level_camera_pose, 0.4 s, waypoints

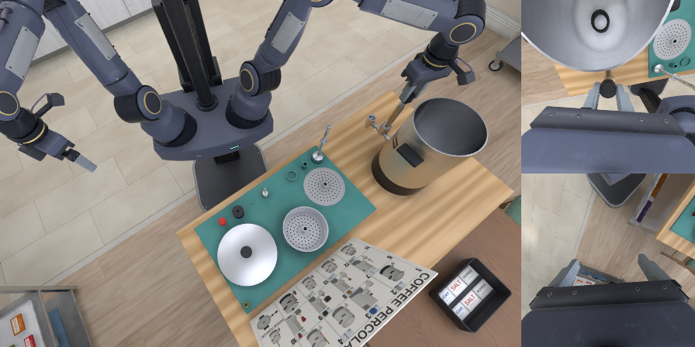R -513 579 304, 0 100 0, 91 0 -41, 110. L 411 592 502, 0 100 0, -95 0 -31, 29. Base. Camera 872, -3 91 40, 100 3 0
R372645326500600500591500459110 L603648375500600500405500469029 B500500500

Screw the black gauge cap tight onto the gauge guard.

L603650376500600500405500469000
